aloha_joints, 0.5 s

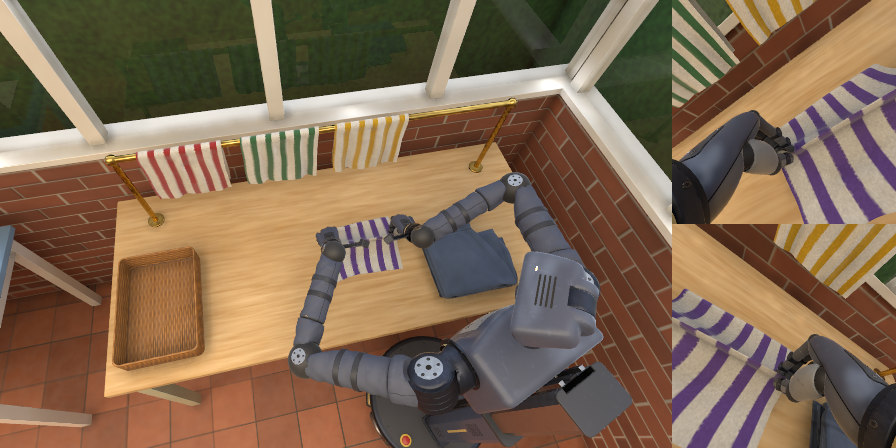R joints 89 23 -109 108 42 -82 117, 536 -47 61, 8 7 -99, 95 -31 6, 0, tips 15 37 125, 21 53 126, 4 51 125, -13 47 121, -28 49 109. L joints 55 44 -61 98 49 -59 35, 602 160 61, 2 -10 -99, -95 31 -5, 0, tips 14 -40 125, 23 -52 126, 3 -53 126, -13 -47 121, -28 -49 109. Torso joints 660. Base. Camera 99 494 1273, 41 -28 -87, -51 -86 3
[0.960, 0.763, -1.073, 1.719, 0.858, -1.035, 0.608, 0.00, 0.014, -0.040, 0.125, 0.023, -0.052, 0.126, 0.003, -0.053, 0.126, -0.013, -0.047, 0.121, -0.028, -0.049, 0.109, 1.552, 0.394, -1.909, 1.890, 0.735, -1.426, 2.035, 0.00, 0.015, 0.037, 0.125, 0.021, 0.053, 0.126, 0.004, 0.051, 0.125, -0.013, 0.047, 0.121, -0.028, 0.049, 0.109, 0.660, 0.000, 0.000, 0.000]

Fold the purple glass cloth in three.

[0.969, 0.766, -1.069, 1.725, 0.866, -1.047, 0.608, 0.00, 0.017, -0.064, 0.114, 0.020, -0.039, 0.120, 0.004, -0.045, 0.122, -0.013, -0.047, 0.121, -0.027, -0.049, 0.109, 1.562, 0.397, -1.900, 1.896, 0.748, -1.433, 2.026, 0.00, 0.018, 0.061, 0.115, 0.020, 0.039, 0.120, 0.005, 0.046, 0.122, -0.013, 0.047, 0.121, -0.027, 0.050, 0.109, 0.661, 0.000, 0.000, 0.000]
